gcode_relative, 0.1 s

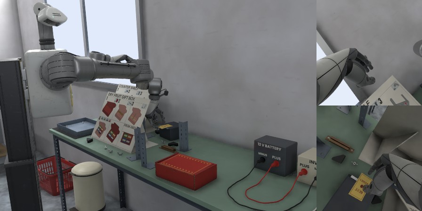R 623 191 95, 50 11 -86, -84 -19 -51, 23, tips 14 24 134, 17 78 135, 7 47 80, -11 43 71. L 538 431 393, 64 0 -77, -77 0 -64, 24, tips 15 -31 135, 25 -71 135, 7 -71 135, -11 -43 71. Base. Camera 19 -1554 613, 32 92 -22, 94 -33 -5

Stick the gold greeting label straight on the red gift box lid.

T1 G91 G1 X6.7 Y1.5 Z-2.0 A0.0 B0.0 C0.0 S22.3
